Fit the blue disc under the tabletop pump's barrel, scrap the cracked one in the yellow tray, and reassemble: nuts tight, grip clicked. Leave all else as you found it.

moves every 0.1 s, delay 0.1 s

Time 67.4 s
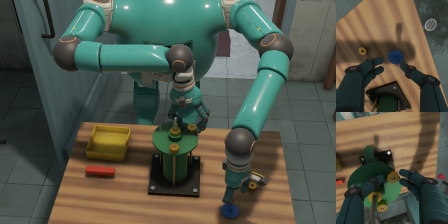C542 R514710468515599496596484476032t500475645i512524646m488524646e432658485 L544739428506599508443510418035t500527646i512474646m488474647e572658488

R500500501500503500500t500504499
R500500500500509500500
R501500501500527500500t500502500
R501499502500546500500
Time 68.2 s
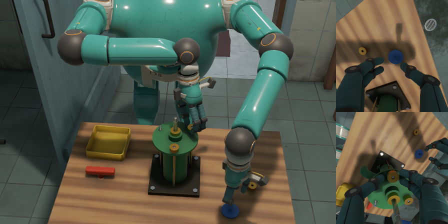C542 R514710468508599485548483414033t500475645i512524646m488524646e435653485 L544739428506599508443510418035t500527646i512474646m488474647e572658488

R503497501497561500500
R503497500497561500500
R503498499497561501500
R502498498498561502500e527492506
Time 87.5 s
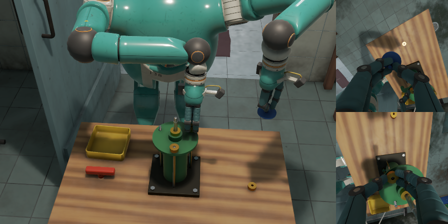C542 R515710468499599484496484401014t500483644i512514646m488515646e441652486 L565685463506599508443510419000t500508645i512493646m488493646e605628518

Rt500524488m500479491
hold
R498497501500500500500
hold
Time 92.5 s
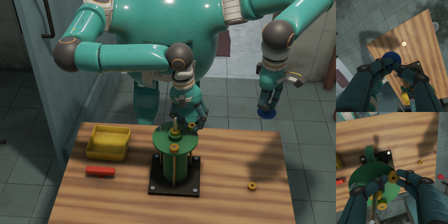C542 R513709468516599496596484476014t500485644i512517646m488516645e432658485 L565685463506599508443510419000t500508645i512493646m488493646e605628518

R498460500502513500500t500527486m500479491 L489502507500499500500
R494453498505526501500 L477505514500498500500
R484456494507538502500 L465508521500498500500
R472467491508546502500 L457510525500498500500
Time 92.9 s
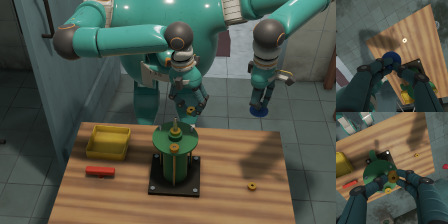C542 R512694467515599497590485458015t500485644i512517646m488516645e433649486 L560686466506599509444510418000t500508645i512493646m488493646e604627518

R459484486508550503500e475485508 L450511528500497501500e487499490
R450498482507552503500e467491509 L446511531500496501500
R448512481507552504500e465500508 L446512532500496500500
R450521483506551504500e466507507 L445511532500497500500
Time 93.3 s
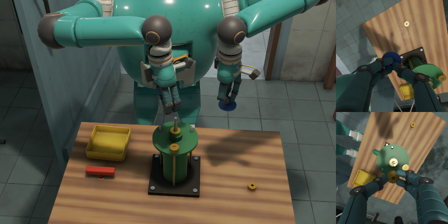C542 R493686461509600500531497405015t500485644i512517646m488516645e424643490 L537691479506599508448510415000t500508645i512493646m488493646e598626514

R453530484506551504500t500526486i500476489m500480491e471508506 L446512532501497501500
R455534484505551505500 L446513532501496501500e464498482
R457536484504551506500 L446513531500496501500e461503480
R457538484503551506500 L447516531500497501500e456502483
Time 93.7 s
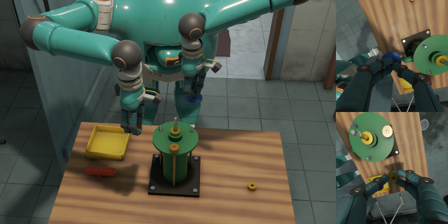C542 R473699454504600504457505410015t500485644i512517646m488516645e411646493 L514697493506599509453511413000t500508645i512493646m488493646e583622507

R458538485503552506500 L450522530500497501500e452500487
R458539485502551506500 L457532526501496500500e453503489
R459540485501551507500 L472546517501496500500e463512487
R460540485501551507500 L488557507500496501500
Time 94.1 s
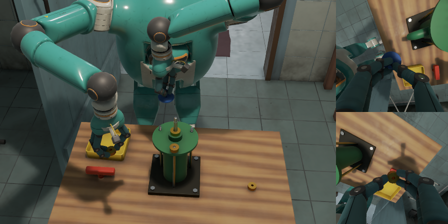C542 R457713449499600507410502456015t500485644i512517646m488516645e403651495 L496706504505599509456511411000t500508645i512493646m488493646e563623501

R460539485500551508500 L498561501500497501500
R460540486500551508500 L501561500500497501500
R460540486499551509500 L501555500
R461539486499549509500 L500546501500498500500
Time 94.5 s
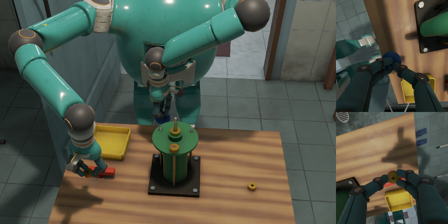C542 R437733442494599511408490539015t500485644i512517646m488516645e399658495 L493734506504599510461511408000t500508645i512493646m488493646e553634494

R469537489498539507500 L500534500
R478534492498528505500 L501525500
R489529496499515503500 L501519500
R496524498 L501515500
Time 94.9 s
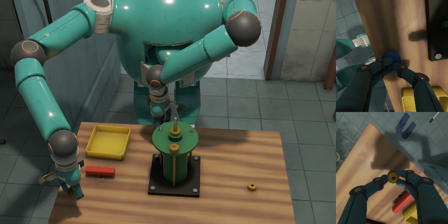C542 R425747438491599513439484577015t500485644i512517646m488516645e399666494 L492747506504599510463511408000t500508645i512493646m488493646e548643491

R500519499 L500508500e495502500
R501515500
R500509501
hold
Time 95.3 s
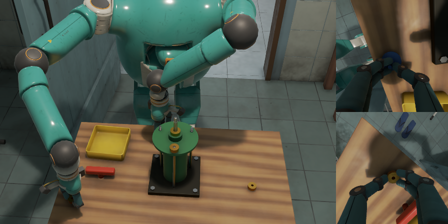C542 R424756438490599513442483580015t500485644i512517646m488516645e401671493 L493751506504599510463511408000t500508645i512493646m488493646e546645490

hold
hold
Lt500503499i500501500m500498500
Li500501500
Li500501500m500498500
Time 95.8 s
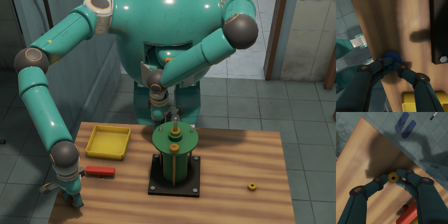C542 R424756438490599513442484580015t500485644i512517646m488516645e401672493 L493751506504599510463511408000t500509645i512493646m488493646e546645490

Lt500503500i500499500m500498500
Lt500503500i500499500m500498500
Lt500503500m500498500
Lt500504500m500498500
